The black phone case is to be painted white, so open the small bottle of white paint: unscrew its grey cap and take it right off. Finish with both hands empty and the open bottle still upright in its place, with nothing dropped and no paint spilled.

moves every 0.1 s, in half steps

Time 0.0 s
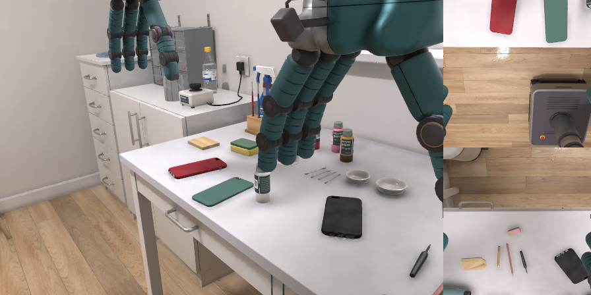C519 R537547355500600500443500582201t500381732i537616735m500616735r463616735e484388287 L454528485500600500557500418202t500620732i537383734m500383734r463383734e380383422

R498496498 L498496498
Ri500504499r500504499
Ri500517493r500517493
Ri500527487r500527487
Ri500536478r500536478
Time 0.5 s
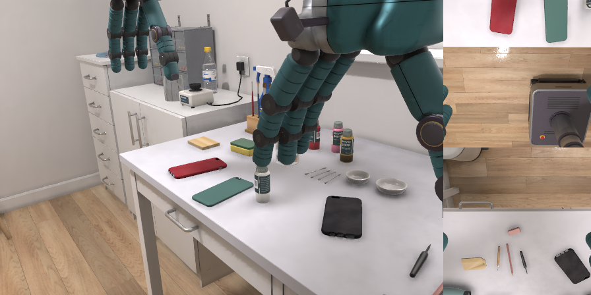C519 R537547355499600500443500582201t500381732i537632728m500616735r463632728e484388287 L454528485499600500557500418202t500620732i537383734m500383734r463383734e380384423

hold
Ri500518487r500518487
Ri500510492r500510492
Ri500506495r500506495
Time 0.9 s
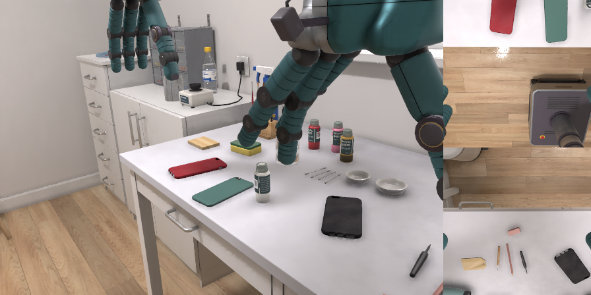C519 R537547355499600500443500582201t500380732i537661709m500616735r463661709e484388287 L454528485499600500557500418202t500620732i537383734m500383734r463383734e380384423

hold
Li500497499r500497499
Li500483493r500483493
Li500472487r500472487
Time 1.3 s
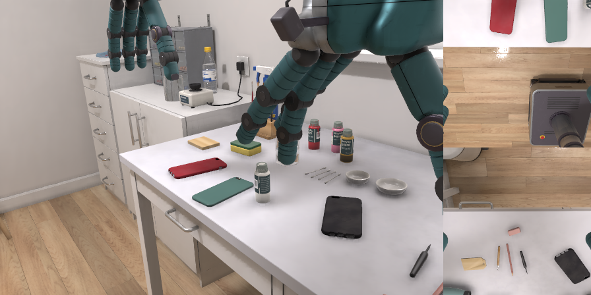C519 R537547355500600500443500582201t500381732i537664707m500616735r463664707e484388287 L454528485499600500557500418202t500620732i537373731m500383734r463373731e380384423

Li500463478r500463478
Li500474482r500474482
Li500481485r500481485
hold
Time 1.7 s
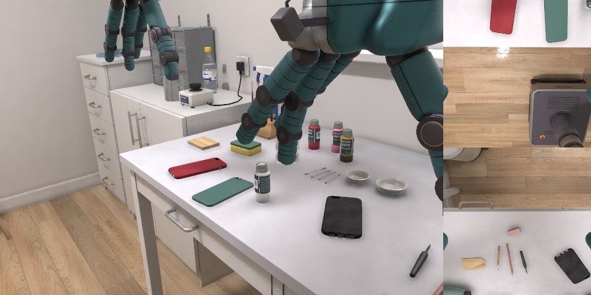C519 R537547355500600500443500582201t500381732i537664707m500616735r463664707e484388287 L454528485499600500557500418202t500620732i537339709m500383734r463339709e380383422

hold
R498498500 Lt500499500m500501500
R495498503504508499500t500506500m500494500 L503498494500506500500t500494500m500506500
R490498511507516495500t500512500m500489500 L509500493500512500500t500489500m500512500
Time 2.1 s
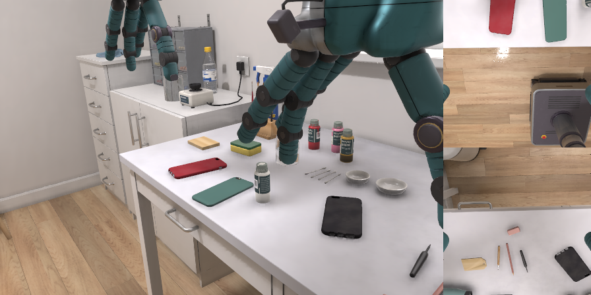C519 R536547356500600501445499583201t500382732i537664707m500615735r463664707e484388287 L454528485500600500556500417202t500617732i537336707m500386735r463336707e380384423

R485496516511524494500t500511500m500489500 L516504490500518500500t500489500m500512500
R480496525515530492500t500509499m500489499 L518506489500524500500t500491500m500511500
R475498532517534495500t500507499m500489499 L523508485500526500500t500493500m500511500
R471498540517534495500t500506500m500489500 L529510484502526498500t500494500m500511500
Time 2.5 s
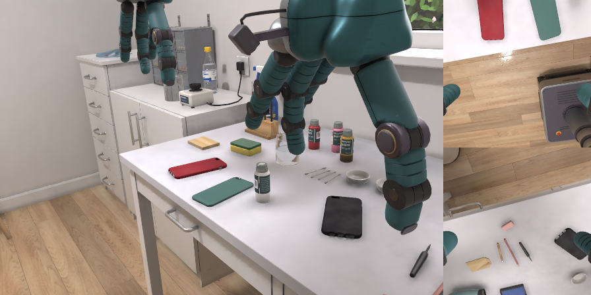C519 R532547363506599511468491594171t500397732i537664707m500596734r463664707e479383287 L459531483499600499539500408172t500604733i537336707m500403735r463336707e382386424

R471500544517532495500t500507500m500488500 L533510483502526498500t500494499m500511499
R471500542519532495500t500507500m500487500 L533512483500526500500t500493499m500511500
R471502542519532497500t500508500m500488500 L531512483500526500500t500492499m500512500
R471502542520532499500t500508500m500488500 L531512483500526498500t500491500m500513500
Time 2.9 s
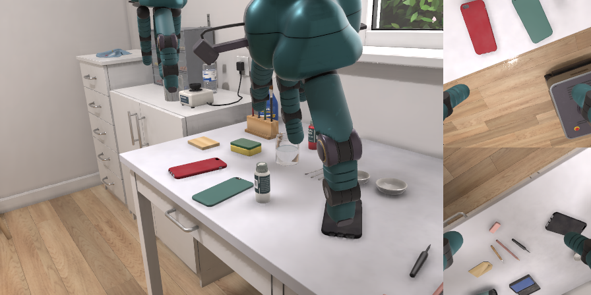C519 R527548373513597522492479597148t500405732i537664707m500581734r463664707e473379293 L466534480499600500520500402149t500595732i537336707m500418735r463336707e386390425

R471504544520530499500t500509500m500488500 L531512483500526498500t500491500m500512500
R471504542520530499500t500509500m500488500 L531512483502526498500t500491500m500512500
R471506542520530501500t500510500m500488500 L533510485502526498500t500491500m500512500
R473508542520530501500t500510500m500488500 L531512483500526500500t500490500m500512500
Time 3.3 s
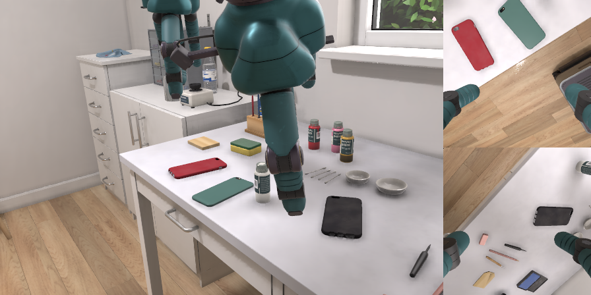C519 R521550382519593532516464592123t500415732i537664707m500567734r463664707e468377300 L473537477499600500500500400124t500585732i537336707m500433734r463336707e390393425

R473510542522530501500t500510500m500488500 L531512483500526500500t500490500m500512500
R473510542524530502500t500510500m500488500 L531512483500526498500t500489500m500512500
R473510542524530504500t500511500m500488500 L529512482500526498500t500489500m500512500
R473512542523528506500t500510500m500488500 L531512483502524498500t500490500m500512500
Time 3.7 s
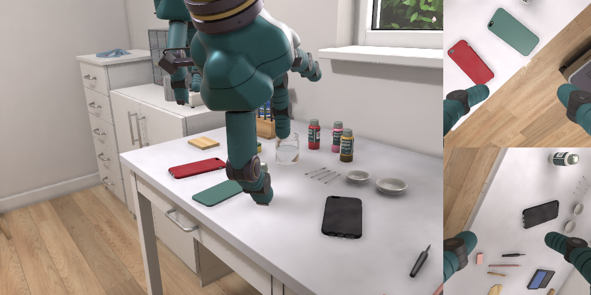C519 R516552392526587542537450578096t500427732i537664707m500552734r463664707e464378310 L480541474500600499480499402097t500573732i537336707m500448734r463336707e394398426

R473514542523526506500t500510500m500488500 L531514483502524498500t500490500m500512500
R475516541525526506500t500511500m500495500 L531514483500526500500t500488500m500512500
R475516543525526506500t500512500m500495500 L531514485500526500500t500488500m500505500
R475518541525526508500t500512500m500497500 L531514483500526498500t500488500m500505500
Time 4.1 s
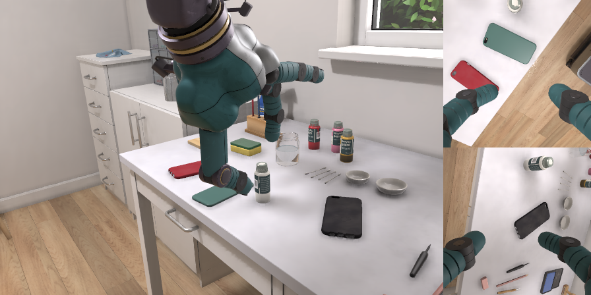C519 R511556402532580551555441559075t500440732i537664707m500543734r463664707e464382316 L487545471499600499461499408073t500560732i537336707m500459734r463336707e399403426

R477520541527526508500t500512500 L529514482502526498500t500488500
R477520541529526509500t500512499 L529514484502526498500t500488500
R477522541529524511500t500507500 L531514483500526498500t500488500
R480524539529522511500t500507498i500497503m500487497r500497503 L531516483500526498500t500498500m500501500e521540507
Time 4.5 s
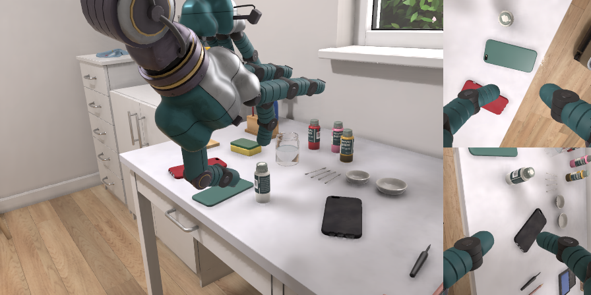C519 R507561411538572558569436534061t500451732i537664707m500541734r463664707e469391322 L493548469500600500443499418057t500547732i537336707m500462734r463336707e403408427

R482526540531520511500t500502500i500501500m500499500r500501500 L529516484502526500500t500493498i500503503m500513497r500503503
R482528540530520513500t500503500m500498500 L529516484500524500500t500497500i500499500m500501500r500499500
R484528538532520513500t500513497i500496503m500487496r500496503 L531516483500526498500t500495500m500497501
R484530538532520513500t500503501i500501499m500504501r500501499 L529518484500526498500t500496501
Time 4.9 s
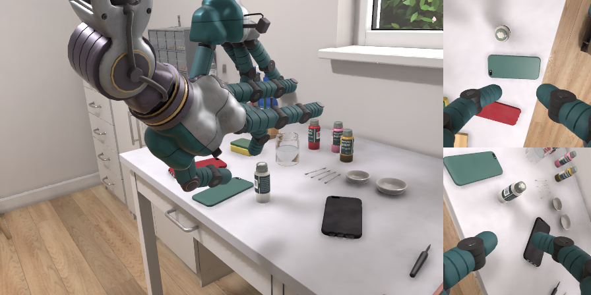C519 R504567420542563566579439508042t500459730i537658712m500530732r463658712e478405325 L500553466499600499428499431051t500543732i537337708m500464734r463337708e407414427

R486532536532518513500t500500501i500505495r500505495 L527518482502526498500t500497500
R488532537534518514500i500506494r500506494 L529516484502526498500i500497497m500499500r500497497
R488536535534516516500i500505495r500506495 L529518484500526498500
R490538535534514516500i500506494r500506494 L529520484500524498500
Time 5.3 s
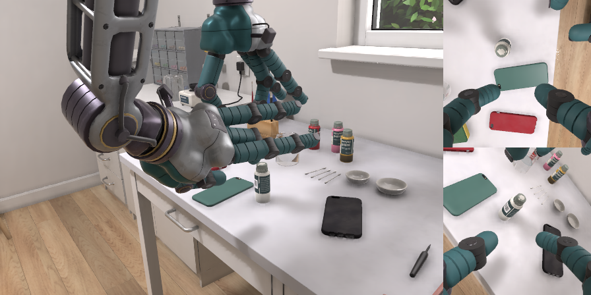C519 R501575428546552572584449483055t500457732i537659711m500540735r463661710e486425326 L506557463500600499416499446050t500541732i537338709m500462735r463338709e411420427

R495538534534514516500i500506494r500506494 L527522486502526498500
R497540530536514516500i500506494r500504496 L527520484502526498500
R500536526536512516500i500506494r500503497 L523518485500526500500
R502534523536510516500i500506494 L520516487500526498500
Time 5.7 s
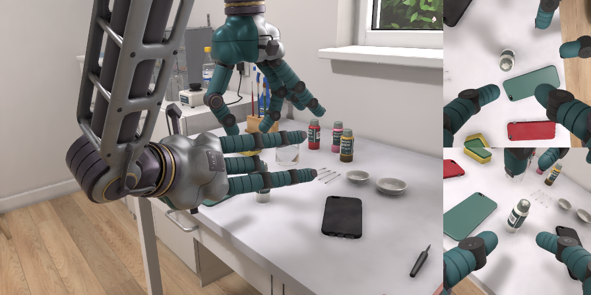C519 R501583435549540577586466463055t500457732i537659711m500540735r463660710e493448325 L512562461499600499407499464050t500541732i537338709m500462735r463338709e416427425

R503528517536510518500 L516512490502526498500
R502524511534510518500 L511510492502524498500
R503516507528506513500 L508506491500520500500
R503510505521504509500i500506494 L505504495500514500500
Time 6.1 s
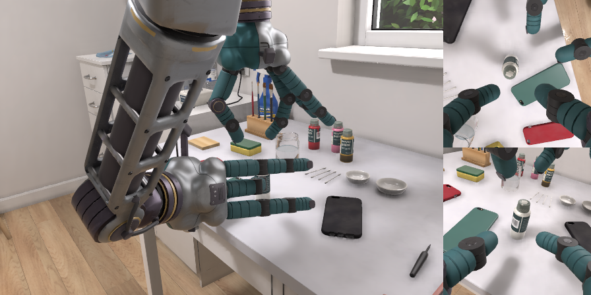C519 R502587437551530581586485451055t500457732i537658712m500541735r463660711e497467320 L514565460499600500402499481050t500541732i537338709m500462735r463338709e418431425

R502504502512500504500 L503500496500508498500
hold
Ri500507494
L498496500
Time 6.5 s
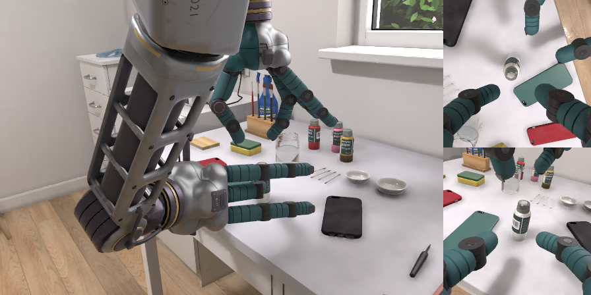C519 R502588438551528582586488451055t500457732i537660710m500541735r463659711e498471319 L515565459500600500401500483050t500541732i537338709m500462735r463338709e418431425

hold
Ri500502498
R498494498 L496494497
R498492498
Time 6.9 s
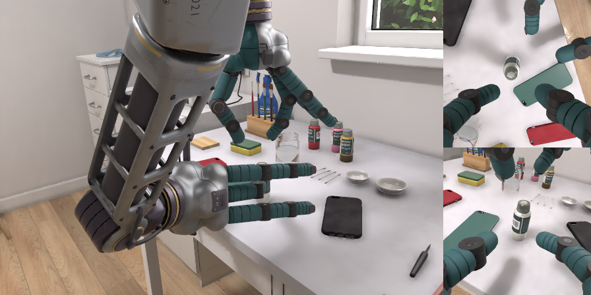C519 R502588438550528582586488451055t500457732i537664707m500541735r463659711e498471318 L515565460500600500402500483050t500541732i537338709m500462735r463338709e418431425

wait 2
L498496498
hold
R502500500 L501500496i500497497m500501500r500497497
R508510503 L505510497t500492498i500499499m500513497r500499499
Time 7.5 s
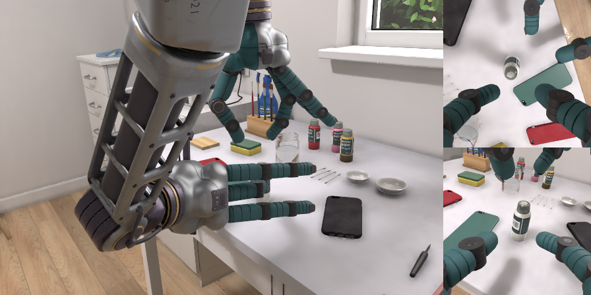C519 R502588438550528582586488451055t500457732i537664707m500541735r463659711e498471318 L515565460500600500402500483050t500541732i537338709m500462735r463338709e418431425

R517520511 L508524499t500498500i500497497m500502500r500497497
R525526520 L508538499t500494499i500497497m500508498r500497497
R531524531 L508544499t500484495i500501501m500522492r500501501
R532516538 L505548497t500499500i500496496m500502500r500496496
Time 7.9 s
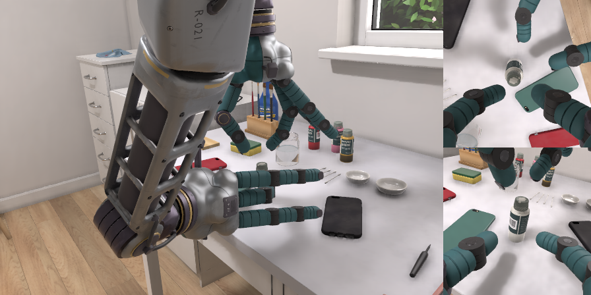C519 R508593443551527582586488451055t500457732i537664707m500541735r463659711e496476320 L517573460500600499402499483029t500533730i537341711m500475731r463341711e421439424

R530510539500500502500 L502542498t500504502i500494495m500491503r500494495
R530504539 L500536498
R526500539t500502499m500496499 L500526498
R521498534t500510497i500495504m500485496r500501499e486504522 L498520498i500499499r500499499
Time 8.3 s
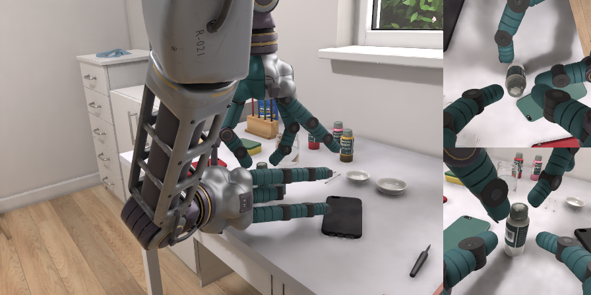C519 R514596452550527582586488451055t500457732i537664707m500540735r463659711e494479323 L517582460500600499402500483040t500536732i537336707m500467734r463336707e423445424

R516496527t500503499i500499500m500496499r500504496 L498510498
R511492520t500510498i500495504m500486497r500501499
R509494509t500498501i500504497m500507502r500506494
R504494503t500497502m500507502r500506494
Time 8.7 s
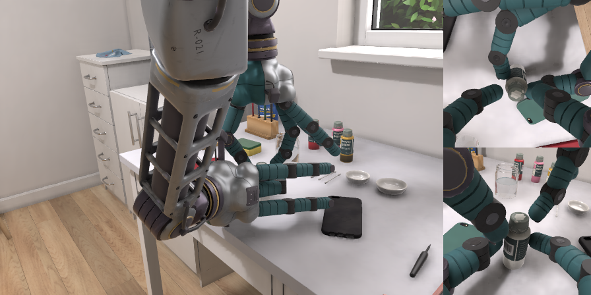C519 R517596457550527582586488451036t500464730i537661709m500529732r463657713e493479325 L517584460500600500402500483041t500536732i537336707m500467734r463336707e423446424

Rt500495502r500506494
Rr500504497
R498496498r500504497
hold
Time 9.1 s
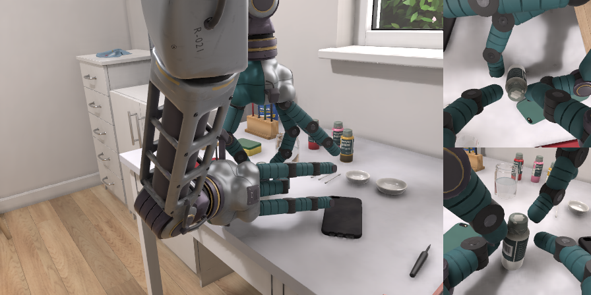C519 R517596457550528582586488451049t500460732i537665706m500538734r463658712e493479326 L517584460500600500402500483041t500536732i537336707m500467734r463336707e423446424

Rr500506494
L499496496
hold
hold
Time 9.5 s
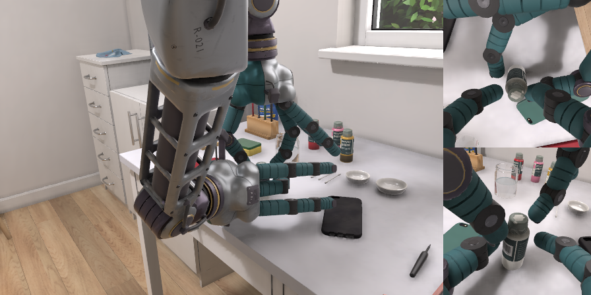C519 R517596457550528582586488451049t500460732i537665706m500538734r463663707e493479326 L517584460500600500402500483041t500536732i537336707m500467734r463336707e423446424

hold
Rt500505500m500495500
hold
Rt500505500
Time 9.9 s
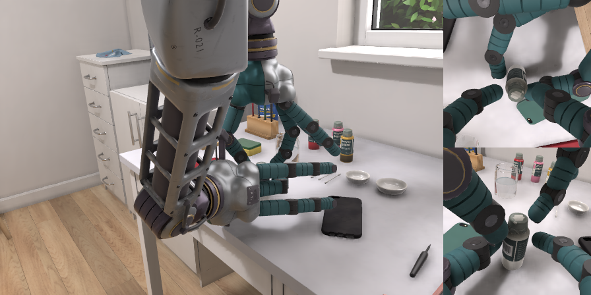C519 R517596457550528582586488451041t500464732i537665706m500534734r463664706e493479326 L517584460500600500402500483041t500536732i537336707m500467734r463336707e423446424

Rt500505500m500495500
Rt500505500
Rt500505500m500496500
Rt500505500m500495500
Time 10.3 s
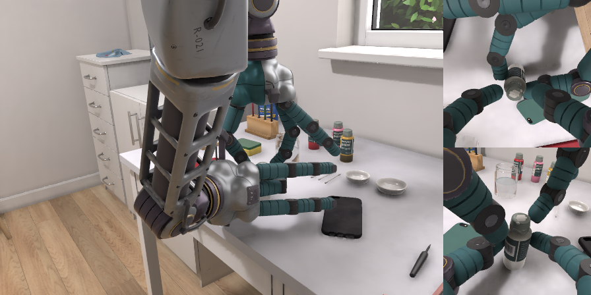C519 R517596457550528582586488451033t500469732i537665706m500530735r463664706e493479326 L517584460500600500402500483041t500536732i537336707m500467734r463336707e423446424

Rt500501500m500499500
Rt500511496i500497502m500482494r500496504
Rt500523490i500493506m500464484r500492507
Rt500533485i500490508m500452475r500490508
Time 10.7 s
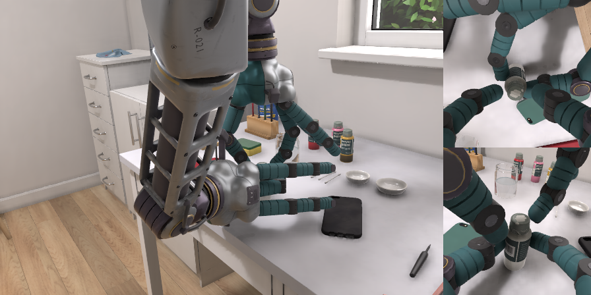C519 R517596457550528582586488451028t500471731i537660711m500527734r463659711e493479326 L517584460500600500402500483041t500536732i537336707m500467734r463336707e423446424

Ri500490508m500453476r500490508
R498498498t500532486i500490508r500490508
R499506496i500490507r500490507
R499508496i500489507r500489507
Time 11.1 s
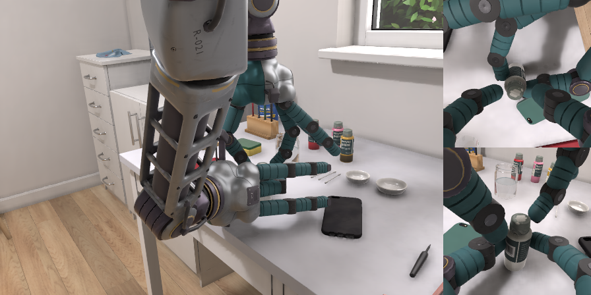C519 R517596457550527582586488451027t500471731i537647720m500527733r463646721e492479326 L517584460500600500402500483041t500536732i537336707m500467734r463336707e423446424

Ri500489507r500489507
Ri500489507r500489506
Ri500489506r500489506
Ri500492504r500491505
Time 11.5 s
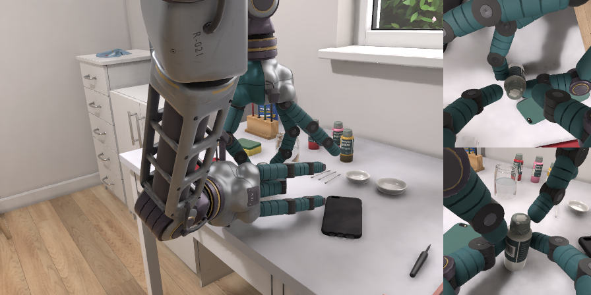C519 R517596457550527582586489451027t500471731i537633729m500527733r463632729e492480325 L517584460500600500402500483041t500536732i537336707m500467734r463336707e423446424

Ri500494503r500491504 L499498496t500499500
Ri500494502 L501504496t500492498i500503502m500511497r500503502
L501506496t500498500i500500499m500501500r500500499
Ri500496502 L501502496t500496500i500499499m500503501r500499499
